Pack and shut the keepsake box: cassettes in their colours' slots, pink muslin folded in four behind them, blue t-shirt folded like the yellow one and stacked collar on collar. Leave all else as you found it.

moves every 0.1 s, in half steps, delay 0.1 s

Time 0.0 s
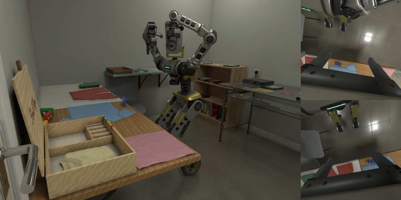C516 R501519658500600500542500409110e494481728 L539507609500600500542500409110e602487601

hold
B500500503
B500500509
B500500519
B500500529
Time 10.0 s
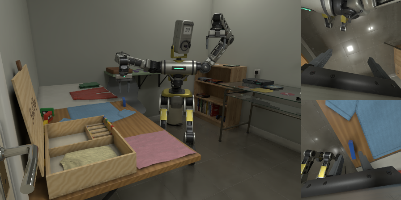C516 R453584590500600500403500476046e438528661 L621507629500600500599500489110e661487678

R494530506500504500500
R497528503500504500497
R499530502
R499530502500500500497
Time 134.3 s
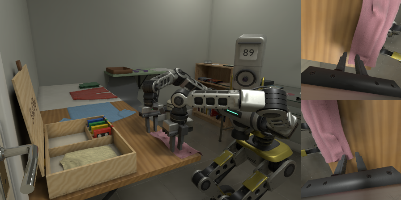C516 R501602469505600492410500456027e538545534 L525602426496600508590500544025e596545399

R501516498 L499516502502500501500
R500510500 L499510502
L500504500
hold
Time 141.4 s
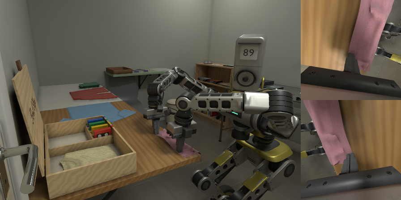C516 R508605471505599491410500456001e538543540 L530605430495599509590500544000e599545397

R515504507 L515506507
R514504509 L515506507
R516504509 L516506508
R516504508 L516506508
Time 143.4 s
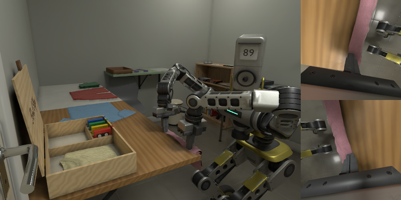C516 R518605476505599491410500456001e540539548 L540605435495599509590500544000e605542394

hold
hold
hold
hold
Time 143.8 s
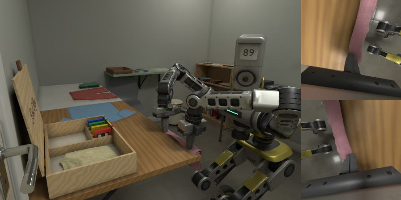C516 R518605476505599491410500456001e540539548 L540605435495599509590500544000e605542394

hold
hold
hold
R500506500 L502506501
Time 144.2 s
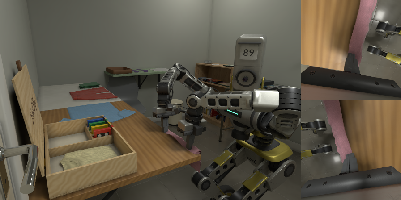C516 R518605476505599491410500456001e540539548 L540605435495599509590500544000e605542394

hold
R498504499 L500508500
R496504499 L496508499
R492504498 L495506496
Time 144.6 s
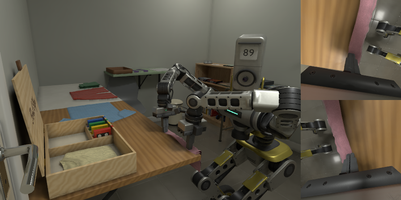C516 R518605476505599491410500456001e540539548 L540605435495599509590500544000e604543394

R489506494 L491508495
R487506494 L487508494
R485506493 L484508491
R482504492 L482506490
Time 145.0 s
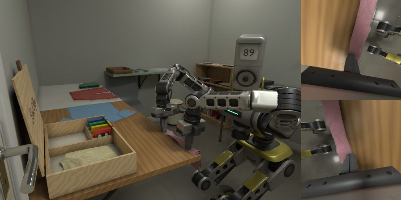C516 R516605475505599491410500456001e539540547 L538605435495599509590500544000e603543394

R480504489 L480506489
R478504489 L478506489
R478504489 L478508489
R478504489 L478506489
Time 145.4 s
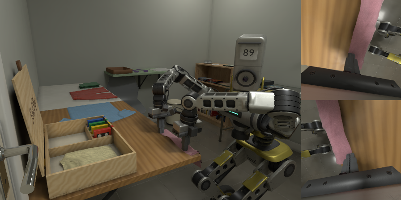C516 R512605473505599491410500456001e538542543 L534605432496599509590500544000e600545395

R478506489 L478506489
R478506491 L478506489
R478506491 L478506489
R478506489 L478506489
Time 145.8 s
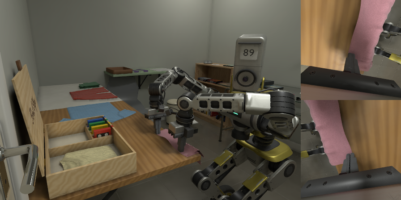C516 R507605471505599491410500456001e537544540 L529605430496599509590500544000e598546397

R478506489 L478506489
R478506489 L478508489
R478504489 L478508489
R478504489 L478508489
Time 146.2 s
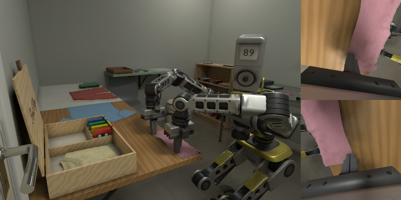C516 R503605469505599491410500456001e536547536 L525605428495599510590500544000e595548398

R478504489 L478508489
R478504489 L478506489
R478504489 L478506489
R478504489 L478508489
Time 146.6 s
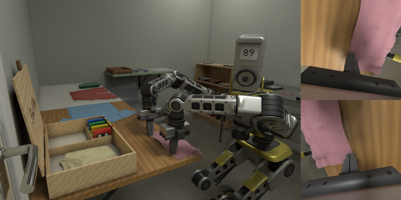C516 R498605466505599491410500456001e536550531 L520605425496599510590500544000e592549400

R478504491 L478508489
R478504489 L478508489
R477504488 L478508489
R478506489 L480508489
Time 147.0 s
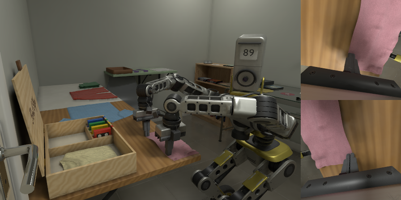C516 R494605465505599491410500456001e536553526 L516605424495599510590500544000e588551402

R482504492 L482508490
R484504492 L484508491
R485504493 L485508493
R489504494 L489508494
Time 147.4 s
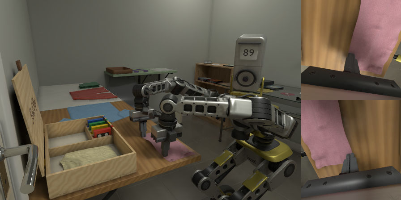C516 R490605463505599491410500456001e536557521 L513605422496599509590500544000e586553404

R491504495 L491508495
hold
hold
L498508499
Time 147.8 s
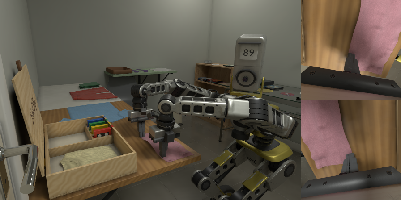C516 R489605462505599491410500456001e536558519 L511605421495599509590500545000e585553405

R498500499 L498504499
R498490499e501488496 L498494499e498488499
R498474499e501472498 L498478499e498474499
R500458500e501462498 L500462500e500462500
R500452500e501462496 L500452500e499458502
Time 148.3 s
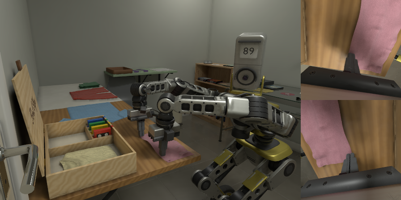C516 R489601462505599491410500456001e537553518 L511602421496599509590500544000e585548405

R501456498e501462496 L500454500e499460502
R500462500e501462498 L500460500e500462500
R500466500e500464500 L500466500e501464498
R500464500e500464500 L500464500e500464500
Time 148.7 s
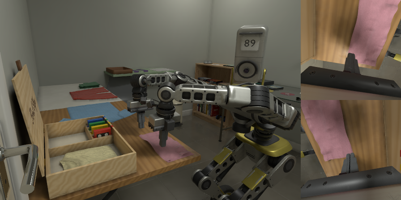C516 R489590462505599491410500456001e537544518 L511591421496599509590500544000e585540406

R500466500e500466500 L500466500e500464500
R500466500e500466500 L500468500e500466500
R500468500e498466499 L500468500e498466499
R500466500e498464499 L500466500e499466497
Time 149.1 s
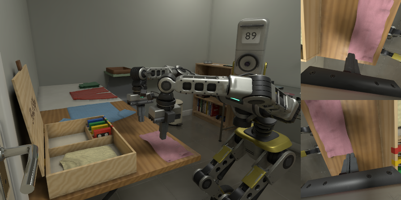C516 R489582462505599491410500456001e537537518 L511583421496599509590500544000e585532406

R500464500e500464500 L500462500e500464500
R500466500e500466500 L500466500e500464500
R500466500e500466500 L500466500e500464500
R500466500e500464500 L500466500e500464500
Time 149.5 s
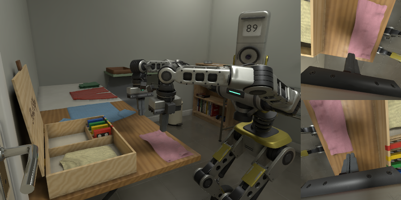C516 R489575462505599491410500456001e537529518 L511576421496599509590500544000e585524406

R500470500e497466501 L500470500e499466497
R500482500e497472503 L500482500e499474496
Re496486505
hold
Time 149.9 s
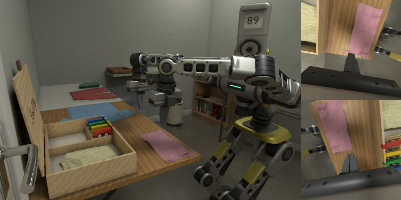C516 R489570462505599491410500456001e536523519 L511571421495599509590500544000e585518405

hold
hold
hold
B500500498
B501500492
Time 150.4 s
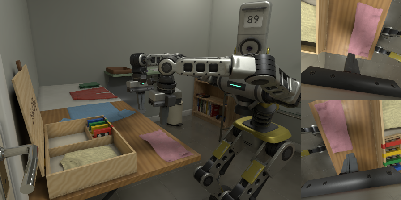C516 R489570462505599491410500456001e536523519 L511571421496599509590500544000e585519405

B502500483
B502500474
R499500502 L499500502 B503500465
R499500502 L499500502 B504500456
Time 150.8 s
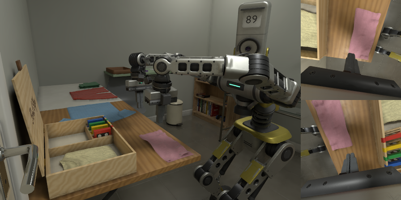C516 R486570471504599490408500461001e537523526 L506571428496599510592500539000e577519409

B504500449
R499500502 L499500502 B505500442
B505499436
R499500502 L499500502 B506499431
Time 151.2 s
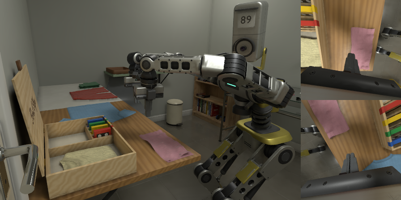C516 R481570499502599490402500480001e541523542 L492571454498599510598500520000e559519420

B506500426
B507500423
L500500500 B507499422
R499500502 B507499421
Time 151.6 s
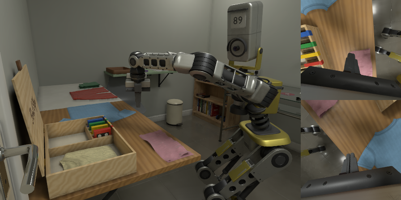C516 R481570529500599490400500500001e550523562 L483571483500599510600500500000e539519438

B506500421
B506500422
B506499425
B506499428
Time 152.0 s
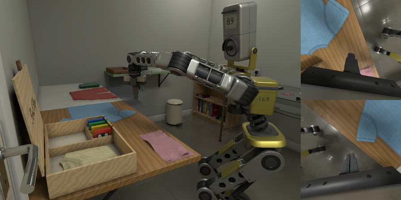C516 R491570568497599490404500527001e565523579 L480571523503599510596500473000e524519462

B506500433
B505500439
B505500445
R501500498 B504500452
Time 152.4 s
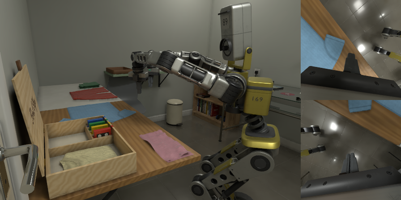C516 R503570591496599490410500543001e579523590 L484571548505599509590500457000e517519483

R499500497 L498500499 B503500460
L499500497 B503500469
B502500478
R498500499 L499500497 B501500487
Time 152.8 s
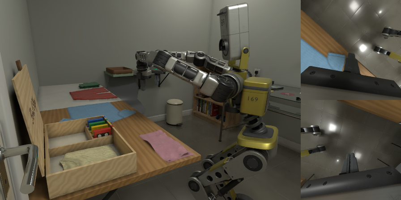C516 R513570605494599491416500554001e586523594 L489571564506599508585500447000e514519494

R499500497 B502500495
R499500497 B509500500
B522500501
L497502501 B536500500
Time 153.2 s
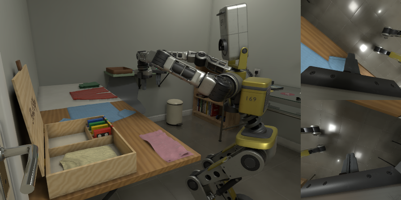C516 R512570607494599491416500555001e583523597 L488571567506599509584500446000e510519497

B547500500
B555500500
B559500500
B560500499
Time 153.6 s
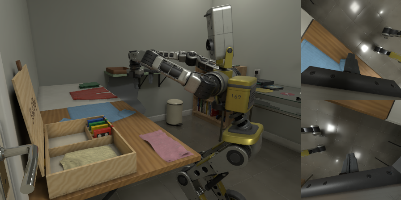C516 R495570621494599491416500555001e565523611 L471571581506599509584500446000e492519511

B557500499
B551500500
B541500500
B529500500
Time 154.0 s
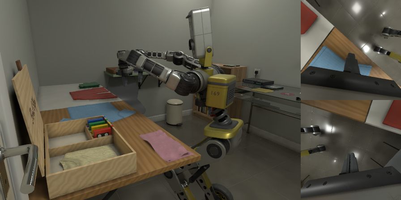C516 R475571636495599491416500555001e547523625 L451571596506599508584500445000e474519526

B516500500
B504500501
B499500504
B499500510
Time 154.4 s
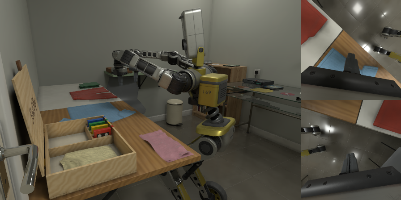C516 R471570639494599491416500554001e543523627 L447571599506599509584500446000e471519528

B501500515
B502500520
B502500525
L499500497 B501500531
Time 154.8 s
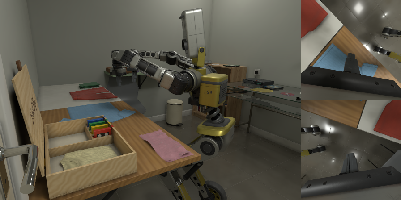C516 R464570633495599491413500549001e538523625 L443571591505599509587500451000e471519521

R499500497 B501500536
B502500540
B502500544
B502500549
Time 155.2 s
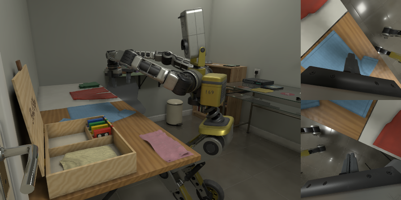C516 R454570621496599490408500540001e526523620 L437571577504599509592500460000e473519509

R500498500500498500500 B502500553
B503500557
B503500561
R499500497 B503500565
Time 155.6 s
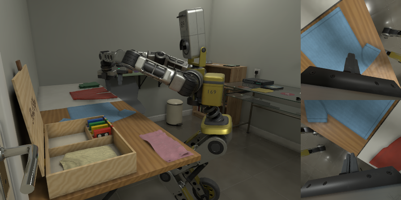C516 R439570596498599490402500521001e511523610 L431571550502599510598500479000e479519491

L501500498 B503500568
B503500571
B503500574
B503501576
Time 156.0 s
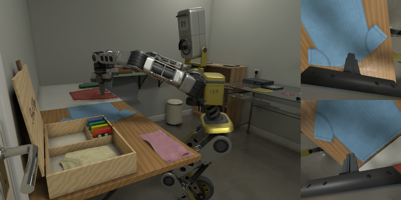C516 R429570569500599490400500502001e495524594 L430571522500599510600500498000e490519471

R500500500 B503501578
B503500580
B503500582
B504500583
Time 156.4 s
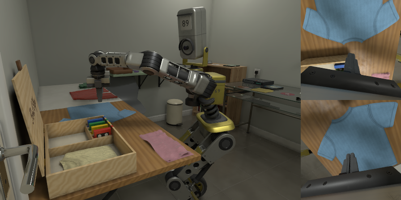C516 R425570533503599490403500477001e483524573 L437571488498599510598500522000e507519453

L501500498 B504500583
B503500584
B503501584
B504501584
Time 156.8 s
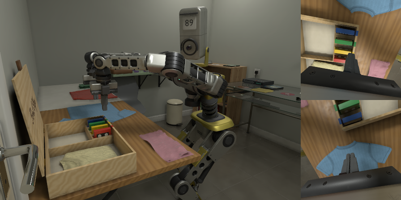C516 R429570494505599491412500453001e475524548 L453571454495599509588500547000e530518438

B504500584
B503500583
B503500582
B503500580
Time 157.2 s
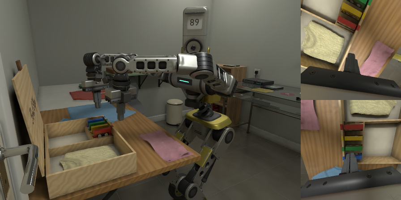C516 R444570458507599493427500432001e474524522 L477571425493599508574500568000e555518430

B503500579
B503500576
B504500574
B503500571
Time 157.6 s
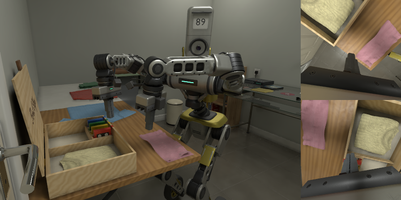C516 R468570426509599495448500415001e479524499 L509571403491599506553500585000e580518428

B503500568
B503501565
L498500499 B503501562
B502500558
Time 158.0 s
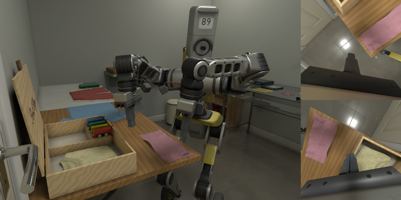C516 R489570409510599497464500407001e487523480 L533571393490599504537500593000e600519432

B502500554
R497500501 B502500550
L500500500 B502500545
B502500540
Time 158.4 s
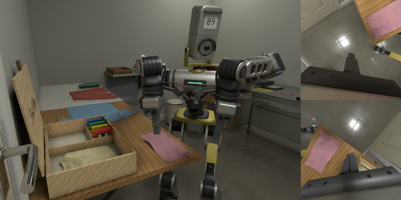C516 R510570397510599498480500402001e496523467 L556571389490599502521500598000e616519437

L497500501 B501500536
B501500531
B501500526
B501500521
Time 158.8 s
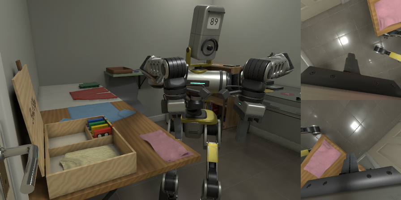C516 R524570391510599499490500400001e503523460 L571571388490599501510500599000e624519442

R498500499 B501500516
R497500501500502500500 L498500499 B501500510
B500500505
hold
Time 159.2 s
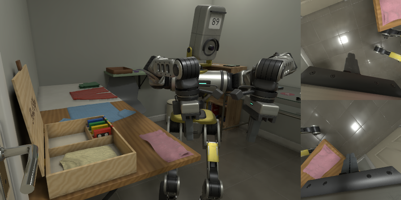C516 R530570389510599500494500400001e505523458 L577571387490599501506500600000e627519444

hold
hold
L499500502
R496500507500498500500 L492500510499498502500
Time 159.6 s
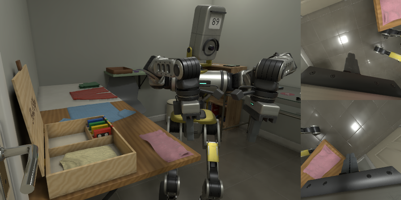C516 R530570389510599500494500400001e505523458 L577571388490599501506500600000e627519444

R491500516501496498506 L487500519500496506510
R485500527499496497500 L479500531499496510507
R482502534499494497505 L471502543498494512500
R477504543501492496500 L461506555499492515503
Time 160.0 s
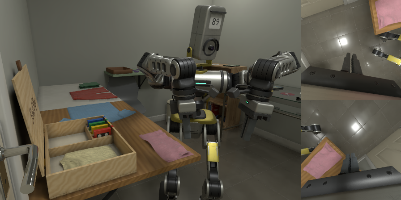C516 R527571395512599500498500400007e495518461 L571572396482598499502501600004e633517445

R475508551502490494505 L455510561500490519508
R472512552500490494500 L454510565499490521500
R472514552501490496504 L454512565499490521505
R475516551501490496500 L452516562500490519500
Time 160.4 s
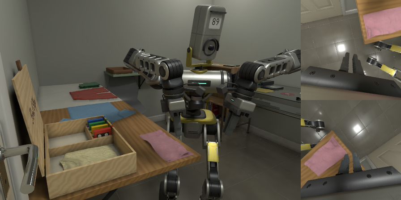C516 R521573405515599501505500400016e480515469 L562574408469595497495502600017e640515448

R476518549501488496504 L451516560500490519504e511488510
R476520547501488496500 L451518560499488521500
R476522547501490496504e456502532 L452520558499488521504
R477522545502490494500e458502532 L453520554498490520500
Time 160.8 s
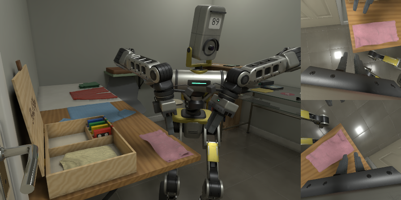C516 R516578417519598503514500401024e469515476 L550579423454588492485501599025e642513450

R479522546502490494503 L453520554498490518500
R479524544501486496500 L453524552497486516500
R482526541501484498500 L455526548496484513504
R485524533501486498500 L462524540497484510500
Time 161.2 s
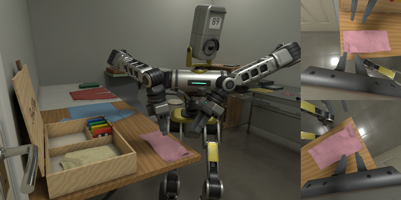C516 R511584427521598505525500403027e461518482 L540584434445582484475501597029e634506452

R487522525501488498500 L469520532499486508500e426444533
R488522523501488498500 L473520525500488506500e422448540
R488522523501488498505 L477522526499490504503e435472525
R491524522500488500500 L474526527498490506500e468514488
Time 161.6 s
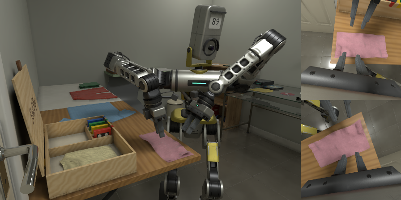C516 R509589432522597507533500406032e456521485 L534589441444580479467502594032e619496459

R493526521500488500500 L470526526499488508500e496552454
R491528522503488499500 L470524522499486508500e500566449
R488528523503488499500 L469526524498488508500e487564456
R491528522501490498500 L470528526498488508500e476556465
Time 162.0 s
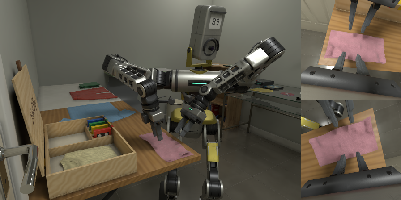C516 R507594436521597510541500409032e454523487 L528594445442577474459500591032e616508449

R492524516501492498500 L477522520498490508503
R494518511500492500503 L483514513498494506500
R498508506 L492508506
R499502502 L497502501
